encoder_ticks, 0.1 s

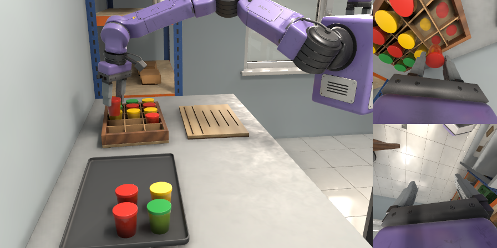R joints 169 -20 -41 109 50 -91 -19, 383 -398 301, 0 0 -100, 0 100 0, 94. L joints 121 14 -60 70 75 -75 -27, 487 646 121, 16 7 -98, -39 92 0, 44. Torso joints 674. Base. Camera -525 1014 425, 79 -50 -35, -53 -85 -1
3974,1825,1576,3291,2612,1007,1833,94,3427,2206,1365,2849,2900,1198,1740,44,674,0,0,2048

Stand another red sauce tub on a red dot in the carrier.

3974,1824,1576,3291,2612,1007,1833,94,3423,2207,1368,2853,2902,1206,1733,42,674,0,0,2048
